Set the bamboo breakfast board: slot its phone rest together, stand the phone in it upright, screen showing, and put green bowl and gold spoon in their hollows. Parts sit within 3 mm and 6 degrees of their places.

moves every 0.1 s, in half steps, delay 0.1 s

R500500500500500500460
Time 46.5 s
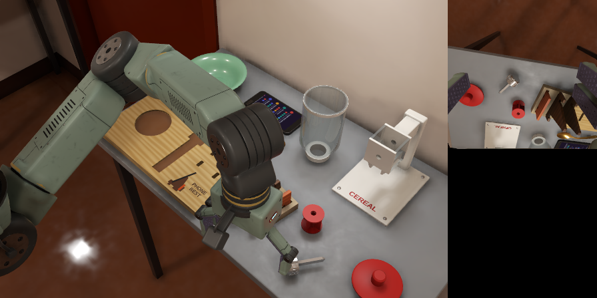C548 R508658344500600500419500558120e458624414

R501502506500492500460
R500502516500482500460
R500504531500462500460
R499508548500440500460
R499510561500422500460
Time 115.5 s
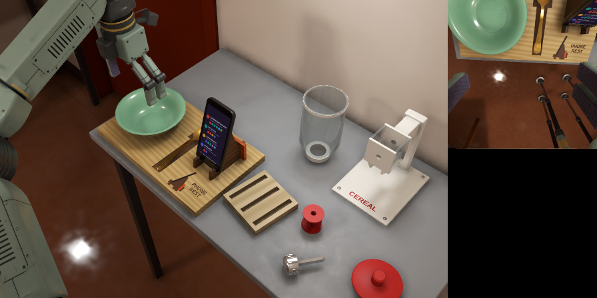C548 R453654437502600499574498433120e406628368

done
